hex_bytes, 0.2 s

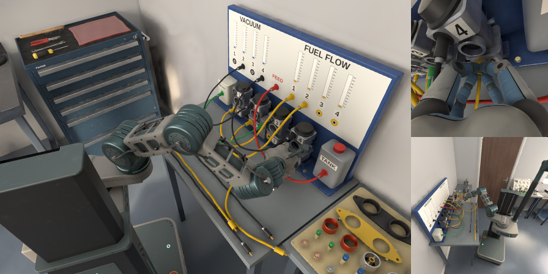R 242 739 648, 42 54 73, -18 84 -52, 8, tips 0 -10 158, 12 0 159, 0 17 157, -17 0 157. Base. Camera 800, -5 70 72, 100 7 0

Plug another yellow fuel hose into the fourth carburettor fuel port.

81B7F77C6800800800D438007A480C87780080180084880C7BD80080B801800803
